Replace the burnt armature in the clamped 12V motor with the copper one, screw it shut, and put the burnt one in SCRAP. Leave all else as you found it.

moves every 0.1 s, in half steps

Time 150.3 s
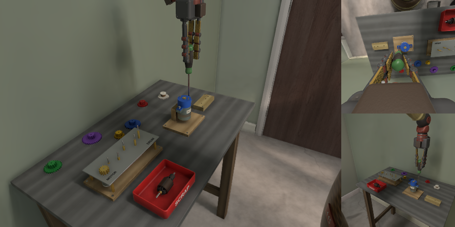C534 R510576448500600500442500419032e574467375

R503484497500452500500
R501488498499410502500
R500492497499386502500
R498496499499380502500
R497496497502380501500
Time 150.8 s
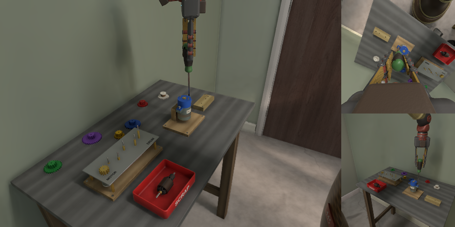C534 R510575448500600500499500400032e574466375

R498496496502380501500
R498494496500380500500
R500494497500380500500
R500496497500380500500
R501494496500380500500
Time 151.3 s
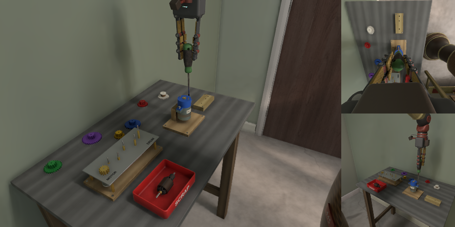C534 R509575448500600500586500449032e574466375

R499494494500380500500
R499496494500380500500
R501496493499380502500
R502496494499380502500
R504494495502380501500
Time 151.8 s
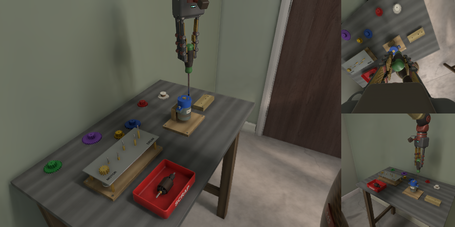C534 R509575447500600499582501557032e574466375

R504496495502380501500
R502496494502380501500
R504496495500380500500
R504496495500380500500
R505496497500380500500
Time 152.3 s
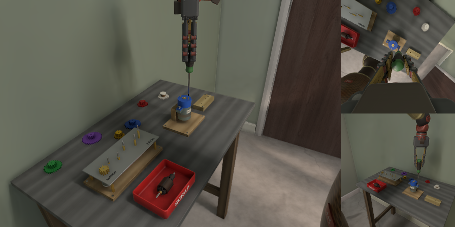C534 R509575447500600499492501600032e574465374

R505496497502380501500
R504496498502384501500
R504496498502404501500
R504500498500428500500
R503504497500460500500
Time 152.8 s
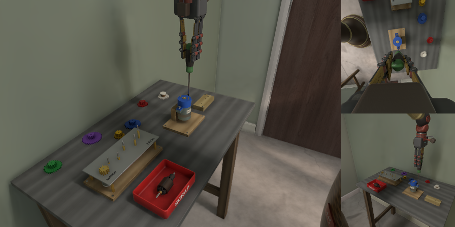C534 R510575447499600500418500557032e575465374

R503508497500488500500
R501504496500520500500
R498500496500548500500
R498500496500582500500
R498500496500606503500
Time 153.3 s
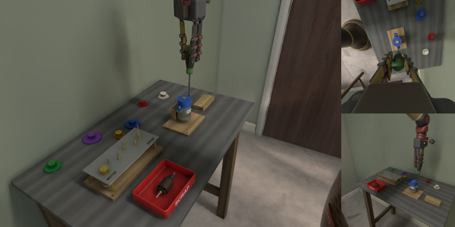C534 R510576447501600500433501575032e574466375

R500500497500618503500
R498500499500620503500
R497500500500622500500
R497500500500622500500
R498500499502622501500
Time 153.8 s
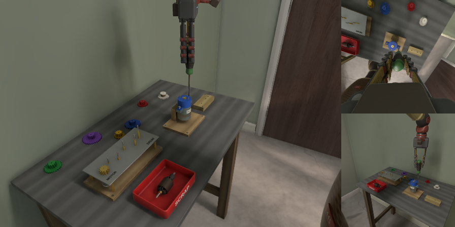C534 R509576447501600499530501595032e573466375

R501500498502622501500
R501500498502622501500
R502500501502620501500
R502500501502620501500
R503500500502622501500
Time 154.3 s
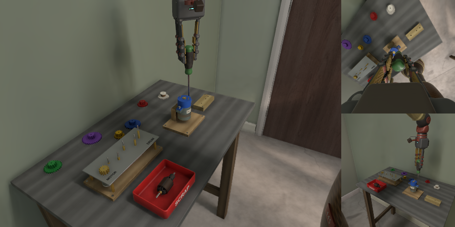C534 R509576448500600499597500523032e573466375

R503500500502622501500
R504500501502622501500
R506500499500622500500
R504500498500622500500
R505500497501622498500
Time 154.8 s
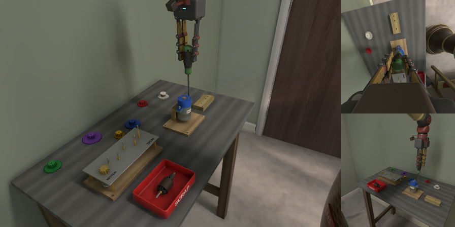C534 R509576448499600499575500434032e574466376

R505500497501622498500
R505500497500620500500
R505500497500620500500
R505500494500622500500
R505500494500614500500
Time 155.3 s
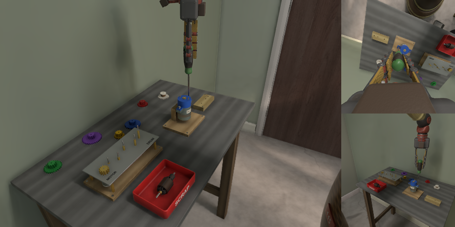C534 R510576448500600500471500404032e574466375

R502500494500576500500
hold
hold
hold
hold
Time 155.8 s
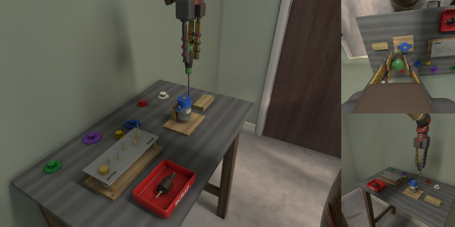C534 R510576448500600500442500419032e574466375

R504492495
R503486497499492502500
R503484497499452502500
R501488498500410500500
R501494498500386500500
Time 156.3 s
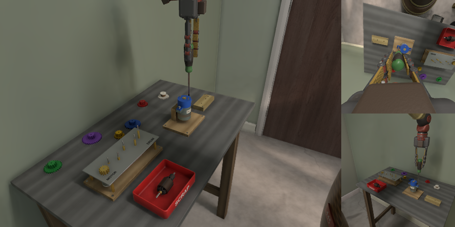C534 R510575448500600500478500402032e575465375

R498496499500380500500
R498496499502380501500
R498496499502380501500
R500496497502380501500
R499496494500380500500
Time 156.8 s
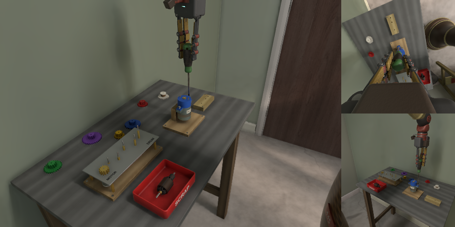C534 R509575448499600500573501432032e574465375

R499496494500380500500
R499496494500380500500
R501496496500380500500
R501496496500380500500
R501496496500380500500
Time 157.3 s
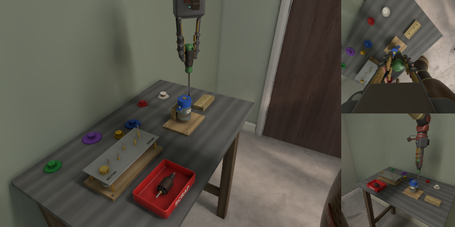C534 R509575448500600500596500529032e574465375

R501496496500380500500
R502496494502380501500
R502494494502380501500
R502494494500380500500
R504494495500380500500
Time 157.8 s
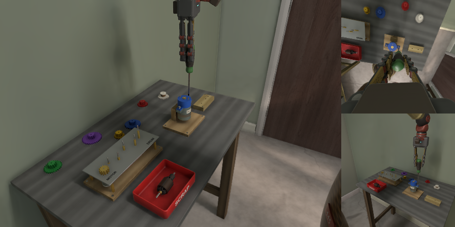C534 R509575447500600500523500597032e574464374

R504498495500380500500
R505496497502380501500
R505496497500380500500
R504494498500384500500
R503498497500402500500
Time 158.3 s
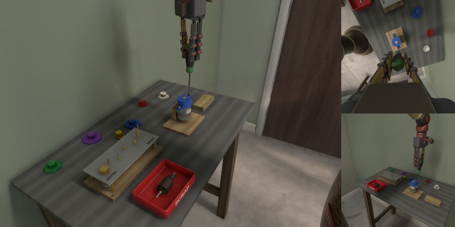C534 R510575447500600500429500571032e574464374

R501498498502428501500
R503504497502460501500
R503506497500488500500
R503506497500520500500
R501506496500550500500
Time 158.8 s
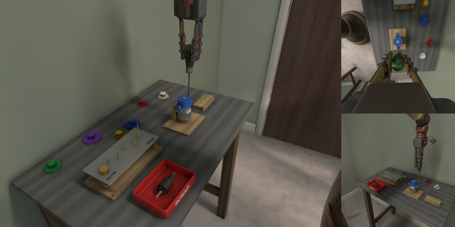C534 R510576447499600500417499555032e574464375

R501506496500582500500
R500506497498606499500
R500506497498620499500
R500506497500622500500
R501506498500622500500
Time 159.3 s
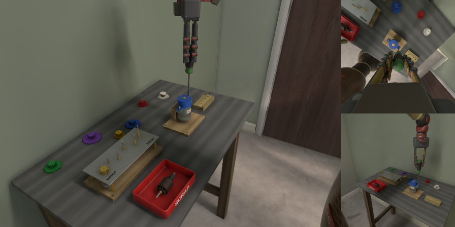C534 R509576447499600500498500600032e574465375

R501506498500622500500
R503506500500624500500
R503506500501624498500
R503506500500622497500
R503506500498622499500
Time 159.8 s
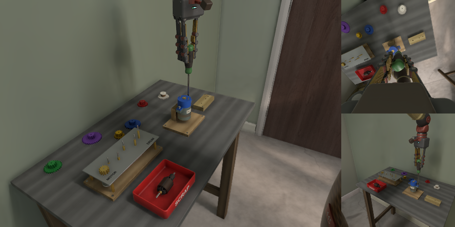C534 R509576448499600500580501560032e573465375

R504506498500622500500
R505506497500624500500
R505506497501624498500
R505506497498622499500
R505506497498622499500
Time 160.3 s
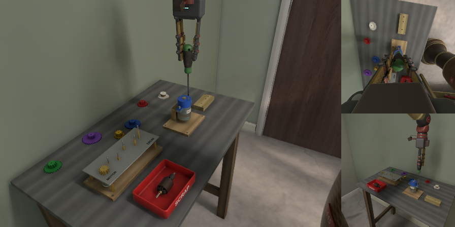C534 R509576449499600500588501452032e573465376

R507506495498624499500
R507506495498624499500
R508506494498622499500
R508506494497622500500
R506506492498622499500
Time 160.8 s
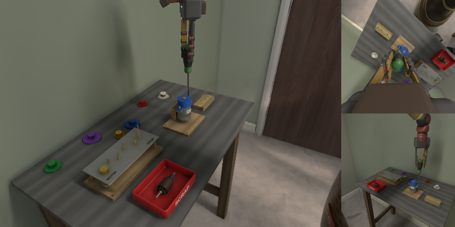C534 R510576449498600501503501400032e574465375

R506506492497624497500
R505506491497616497500
R505506494497576500500
R504504495498534499500
R503502497
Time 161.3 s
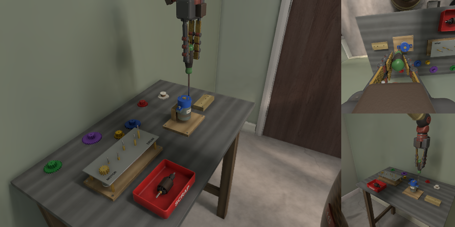C534 R510576448500600500441500419032e574465375

R501502496500502500500
hold
hold
R501494496500500500500
R501488496500492500500
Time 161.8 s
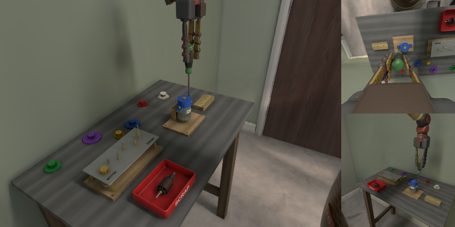C534 R510576448500600500442500419032e574465375

R501486496500452500500
R503488497500410500500
R503492497500386500500
R501496498499382502500
R498496499499380502500
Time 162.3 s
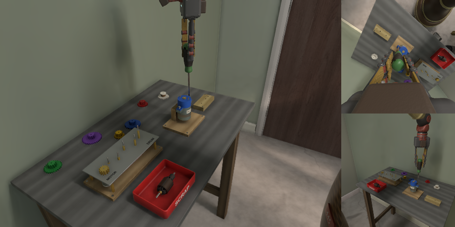C534 R510575448500600499519500402032e574464375

R498496499500380500500
R498494499502380501500
R500496497502380501500
R501496496502380501500
R501496496500380500500
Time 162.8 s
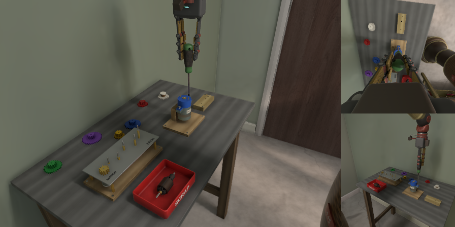C534 R509575448499600500591500458032e574464375

R499494494500380500500
R499496494500380500500
R501496496500380500500
R502496494500380500500
R501496496502380501500
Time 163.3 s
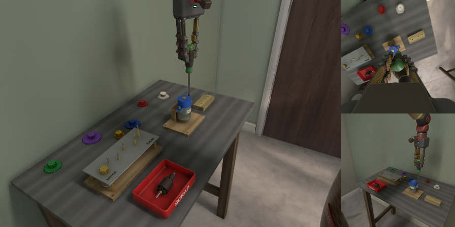C534 R509575447500600500576500565032e574464375

R502496494502380501500
R504496495500380500500
R504494495500380500500
R503496497500380500500
R504496495502380501500
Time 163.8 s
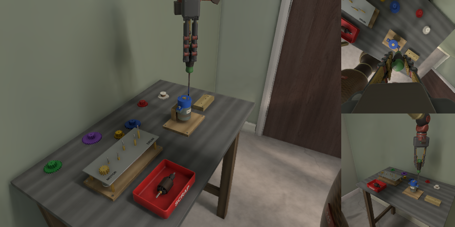C534 R509575447500600500482500598032e574464375

R505496497500380500500
R505494497500384500500
R504496498500402500500
R501500498502428501500
R501504498502460501500
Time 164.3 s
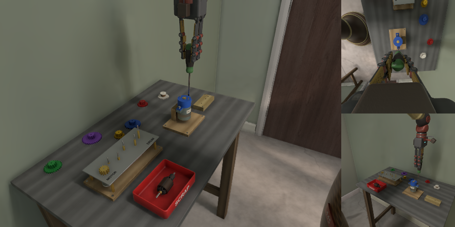C534 R510575447500600500416500554032e574464375

R503506497500488500500
R501504496500520500500
R500500497500544500500
R500500497499558502500
R500500497499562502500
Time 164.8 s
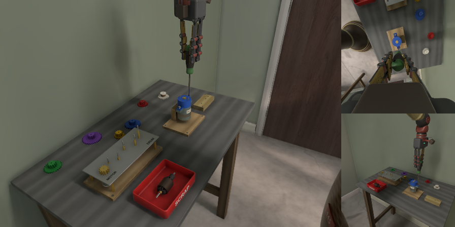C534 R510576447500600500433500574032e574464375

R500500497500562503500
R498500496502562501500
R500500497502562501500
R500500497502562501500
R500500497500562503500
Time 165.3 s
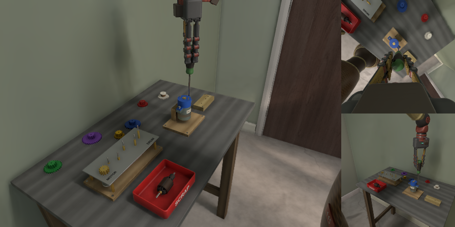C534 R510576447500600500479500598032e573465375

R500500497500562503500
R500502497502562501500
R500500497502562501500
R501498498502562501500
R501498498500562503500
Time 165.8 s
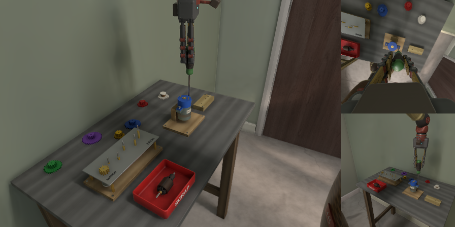C534 R509576447500600500531500595032e573465375

R501498498502560501500
R501498498502560501500
R501498498500560500500
R500498500500564500500
R500498500500584500500
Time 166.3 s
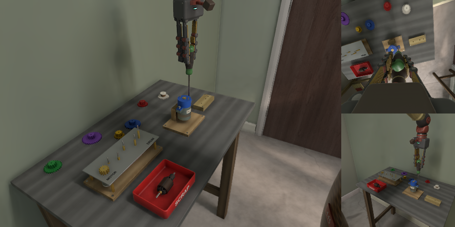C534 R509576448500600499576500565032e573465376

R503498500502604501500
R503498500502618501500
R503498500502620501500
R503498500500620500500
R504498498501620498500
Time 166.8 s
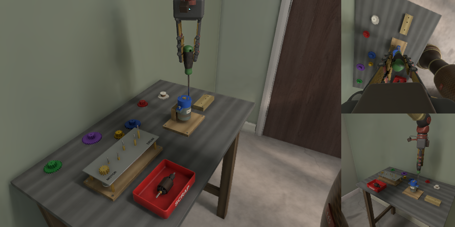C534 R509576448499600499595500470032e573465376

R504500498501620498500
R505500497501620498500
R505500497500620500500
R505498497500620500500
R505500497500620500500
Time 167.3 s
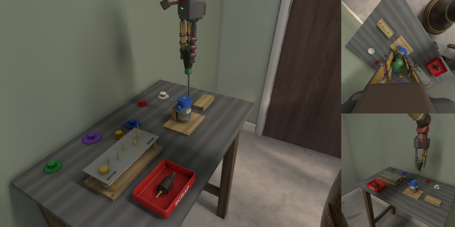C534 R510576448499600500522500402032e574465376

R504500495498620499500
R502498494498620499500
R502498494498612499500
R502498494500574500500
hold
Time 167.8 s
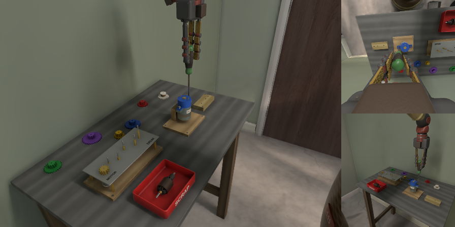C534 R510576448499600500443500418032e574464375

hold
R500498497498500499500
hold
hold
hold
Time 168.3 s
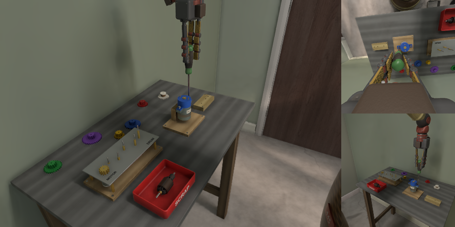C534 R510576448500600500441500419032e574464375

R504492495499498502500
R503486497499490502500
R503484497500450500500
R500488497500408500500
R498494499500384500500
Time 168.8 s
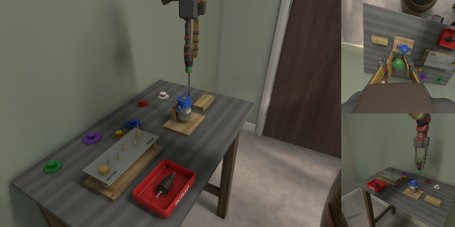C534 R510575448500600500479500402032e574464375

R498494499500382500500
R500494500500380500500
R500496497502380501500
R500496497500380503500
R501496496500380500500
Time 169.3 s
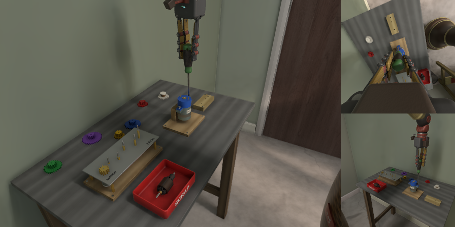C534 R510575448499600500573500432032e574464375

R500496497500380500500
R498496496500380500500
R499496494500380500500
R502496494500380500500
R502496494502380501500
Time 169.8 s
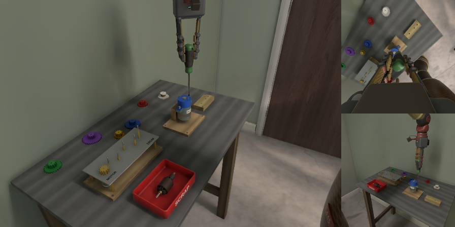C534 R509575448500600500596500529032e573464375

R501496496502380501500
R501496496500380500500
R503496497500380500500
R503496497500380500500
R504496495502380501500
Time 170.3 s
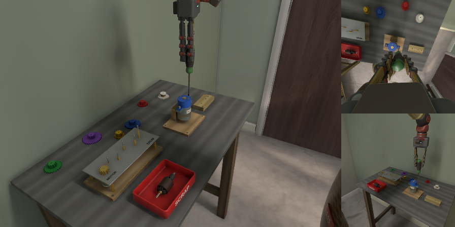C534 R509575447500600500533500594032e574464375

R504494495502380501500
R504494495500380500500
R505494497500380500500
R503498497500384500500
R503498497502402501500
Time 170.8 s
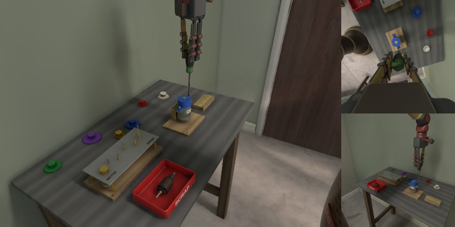C534 R510575447500600499429500571032e574464375

R503498497502428501500
R503502497500460500500
R503506497500488500500
R501506498500520500500
R500500497500546500500
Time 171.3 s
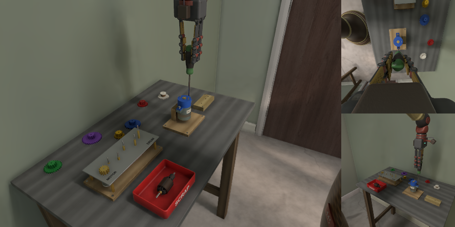C534 R510576447500600500419500559032e574464375

R500500497500558500500
R501500496500560500500
R501500496500560503500
R500500497500562503500
R500500497500562500500
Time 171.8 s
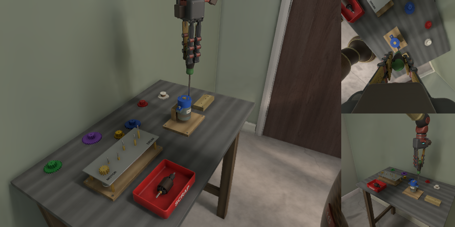C534 R510577447500600500460500592032e574464375

R500500497500560500500
R500500497500560500500
R501500498500562503500
R501500498500562503500
R501500498500560500500
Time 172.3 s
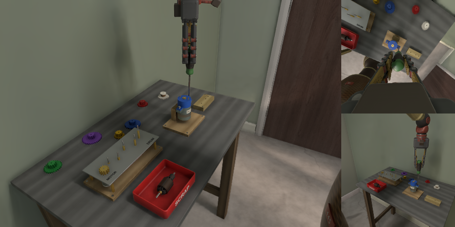C534 R509577447500600500511500599032e573464375

R500500497500560500500
R500500497500560500500
R503500497502562501500
R503500497502562501500
R501500498500562500500
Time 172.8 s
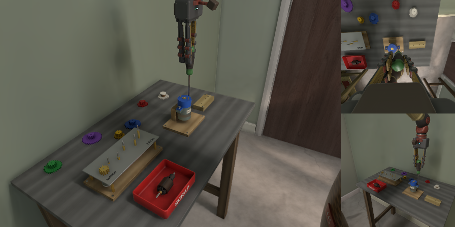C534 R509577447500600500559500580032e573464375

R501500498500564500500
R503500500500582500500
R503500500500604500500
R503500500500618500500
R504500498500622500500
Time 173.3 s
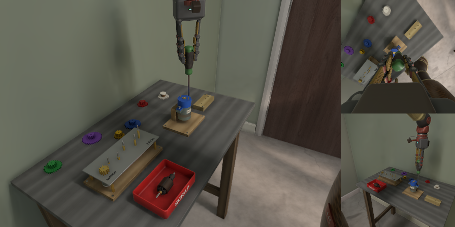C534 R509577448500600499598500522032e573465376

R504500498500622500500
R504500498500620500500
R504500498500620500500
R505500497500620500500
R504500495500622500500
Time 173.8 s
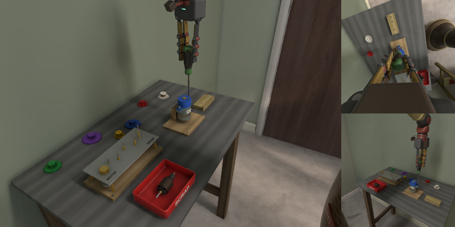C534 R510577448499600500568500427032e573465376

R504500495500622500500
R504500495498622499500
R504500495500620500500
R504500495500620500500
R502500494500612500500
